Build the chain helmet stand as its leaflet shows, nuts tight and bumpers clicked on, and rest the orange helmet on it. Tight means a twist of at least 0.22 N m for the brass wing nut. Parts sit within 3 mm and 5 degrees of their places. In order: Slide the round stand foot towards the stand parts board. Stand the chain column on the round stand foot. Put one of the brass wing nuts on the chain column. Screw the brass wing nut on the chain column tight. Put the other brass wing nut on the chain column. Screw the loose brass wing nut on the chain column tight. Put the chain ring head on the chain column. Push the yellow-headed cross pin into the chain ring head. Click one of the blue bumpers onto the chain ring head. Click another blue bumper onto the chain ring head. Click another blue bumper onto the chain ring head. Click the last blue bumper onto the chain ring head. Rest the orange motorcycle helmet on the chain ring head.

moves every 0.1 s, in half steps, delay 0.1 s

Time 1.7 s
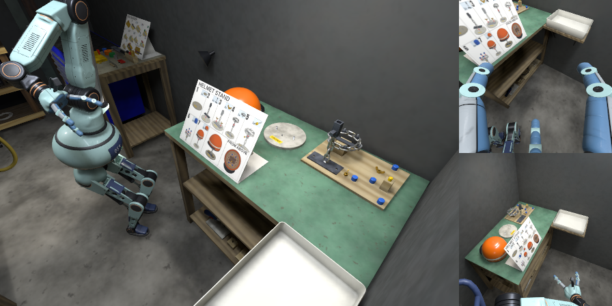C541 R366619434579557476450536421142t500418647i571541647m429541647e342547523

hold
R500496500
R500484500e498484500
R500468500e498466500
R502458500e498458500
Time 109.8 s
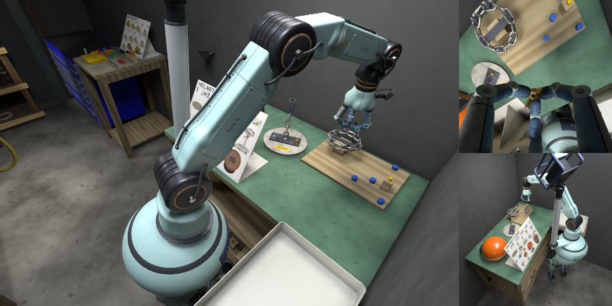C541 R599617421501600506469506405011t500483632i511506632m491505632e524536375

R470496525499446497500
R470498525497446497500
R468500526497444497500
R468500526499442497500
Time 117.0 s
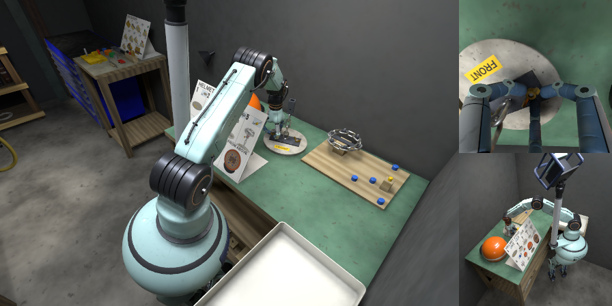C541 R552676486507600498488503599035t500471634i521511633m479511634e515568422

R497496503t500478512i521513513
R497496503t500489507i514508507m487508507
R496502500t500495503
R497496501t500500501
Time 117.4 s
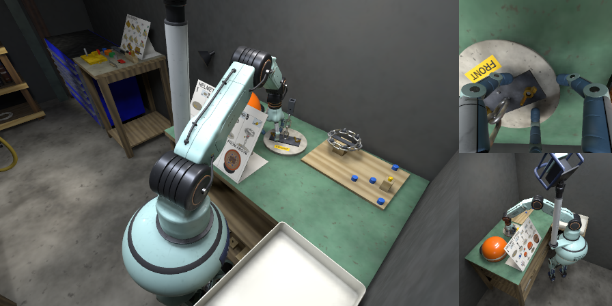C541 R552675487507600498488503599082t500451646i542524646m458524646e515567422

R497490503
R497490503
R498492506t500499500
R500494506
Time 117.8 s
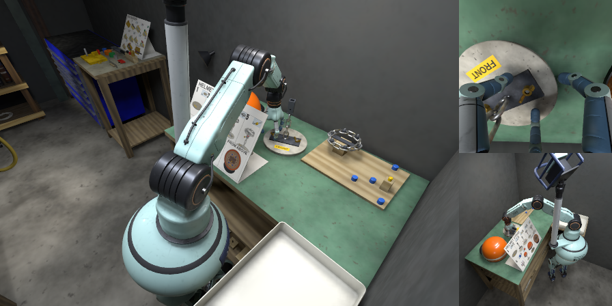C541 R551673488507600498488503599083t500450646i543525646m457525647e514567422

R500494506
R499492508
R499494508
R498498506
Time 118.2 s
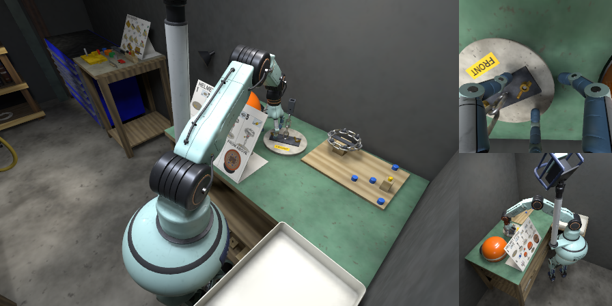C541 R551671489507600498488503599084t500450647i543525646m457525647e514567422

R500500506
R500500506
R497500507
R489500517
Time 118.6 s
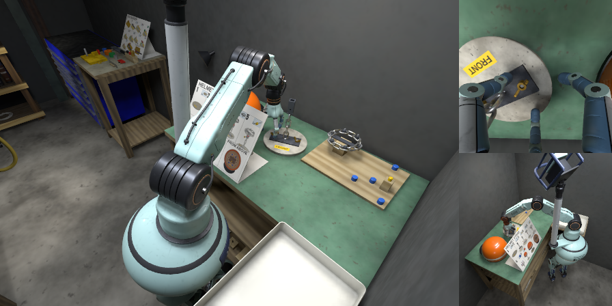C541 R550671491507600498488503599084t500450647i543525646m457525647e514568423

R480500527
R481502531
R488502530
R499500530
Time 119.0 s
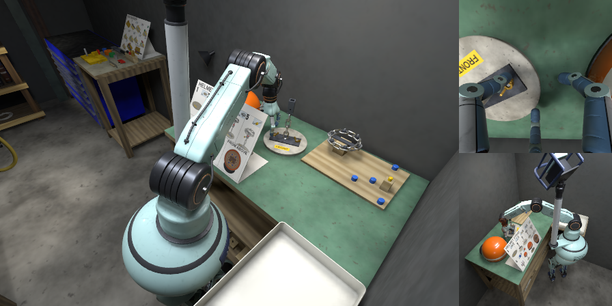C541 R547672497507600497488503599086t500447647i543525646m457525647e511572426

R507500529t500504500
R518500525t500505500
R527500518t500506500
R532502507
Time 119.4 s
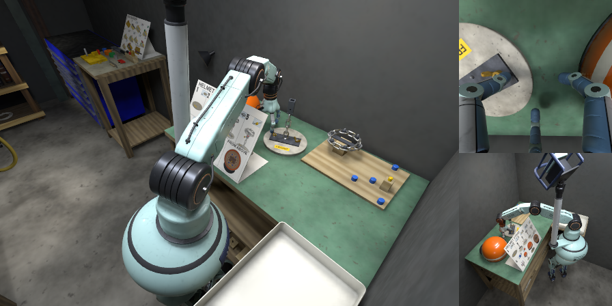C541 R550671502506600498488503599084t500449647i543525646m457525647e512579429

R531502498t500504500
R527502487
R523500477t500499500
R512500470
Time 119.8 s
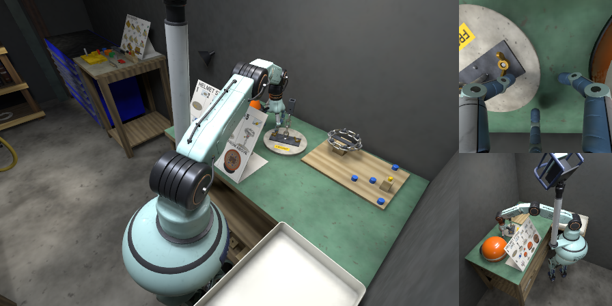C541 R555672500507600498488503599081t500455646i543525646m457525647e515580428

R502500468t500496500
R490500472t500495500
R482500475t500494500
R475500483t500493500
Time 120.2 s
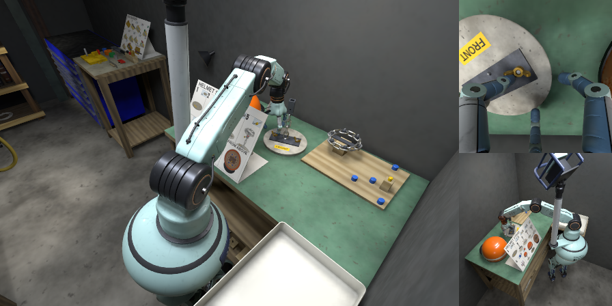C541 R554672494507600498488503599082t500453646i543525646m457525647e515573424

R471500492
R468500504t500496500
R471500514
R478500521
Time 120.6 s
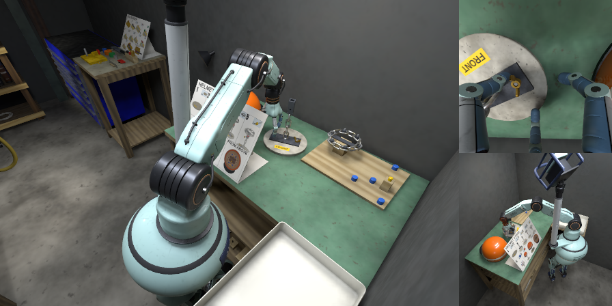C541 R548672494507600498487503599086t500446646i543525646m457525647e512570424

R487500527t500502500
R498500532
R507500531t500505500
R518500525t500506500
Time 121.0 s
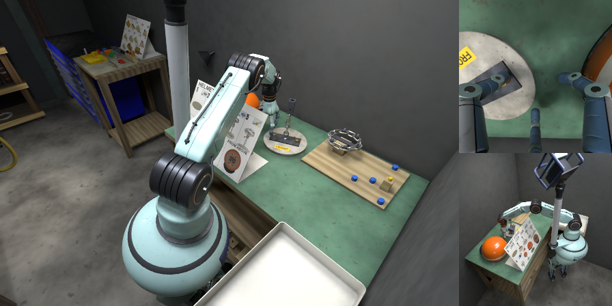C541 R547672500506600498488503599087t500445646i543525646m457525647e511575428

R527500518t500507500
R531502509t500507500
R533502499
R528502485
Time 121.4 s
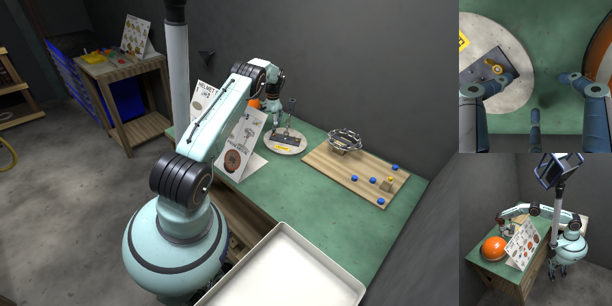C541 R553672502506600498488503599082t500453646i543525646m457525647e514582429

R523500477
R511500472t500498501
R501500470t500497501
R491500470t500495501
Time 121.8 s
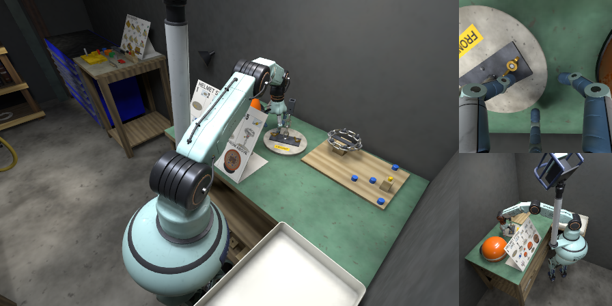C541 R556672497507600498488503599080t500455647i543525646m457525647e516577426

R483502473t500494500
R475500481t500493500
R471500492t500494500
R468500504t500496500
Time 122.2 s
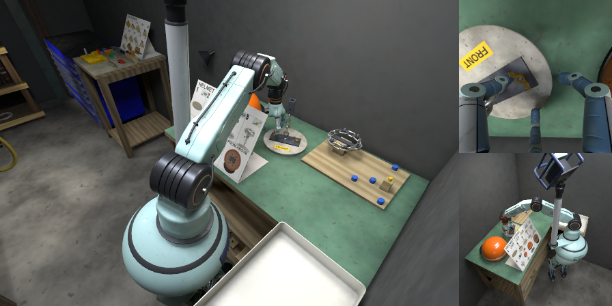C541 R552672492507600498488503599084t500449647i543525646m457525647e514570424

R471500512t500498500
R484500508
R494500504t500502500
hold
